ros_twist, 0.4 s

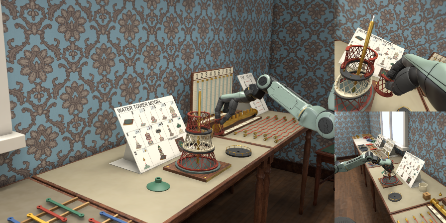R 648 -135 962, 29 19 -94, 95 -16 27, 0, tips 20 48 148, 30 64 149, 9 63 149, -13 52 67. Base. Camera -58 1256 1348, 57 -79 -22, -81 -59 1

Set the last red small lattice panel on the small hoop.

twist: {linear: {x: -0.083, y: 0.159, z: 0.128}, angular: {x: 0.01, y: -0.03, z: 0.17}}
gripper: {position: 0.000}
thumb: {thumb_x: 0.000, thumb_y: 0.000, thumb_z: 0.000}
index: {index_x: 0.000, index_y: 0.000, index_z: 0.000}
middle: {middle_x: 0.000, middle_y: 0.000, middle_z: 0.000}
ring: {ring_x: 0.000, ring_y: 0.000, ring_z: 0.000}
cmd_vel: {linear: {x: 0.000, y: 0.000}, angular: {z: 0.000}}
